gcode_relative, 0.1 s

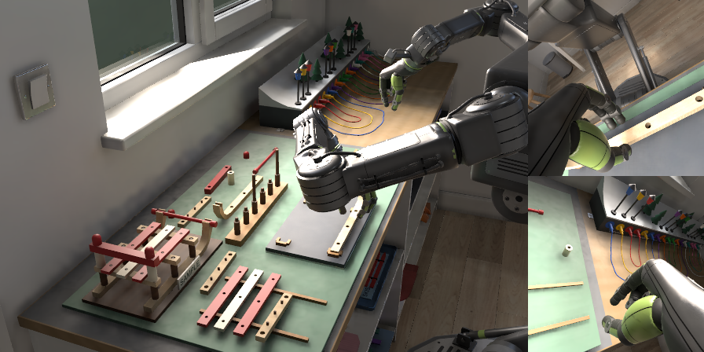R 442 -187 186, 0 0 -100, 91 -41 0, 7, tips 15 31 124, 15 62 125, 6 44 74, -10 40 66, -22 39 60. L 342 178 56, -5 4 -100, 95 30 -3, 27, tips 15 -25 125, 24 -66 125, 6 -67 125, -10 -41 60, -22 -40 55. Base. Camera -234 1235 763, 55 -70 -46, -79 -61 -2

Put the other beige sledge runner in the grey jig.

T1 G91 G1 X0.0 Y0.0 Z0.0 A0.0 B0.0 C0.0 S7.3
T2 G91 G1 X0.0 Y0.0 Z0.0 A0.0 B0.0 C0.0 S24.8
T2 M100 (thumb) 0.2 -1.1 0.1
T2 M100 (ring) 0.0 0.3 2.4
T2 M100 (little) 0.1 -0.2 1.6
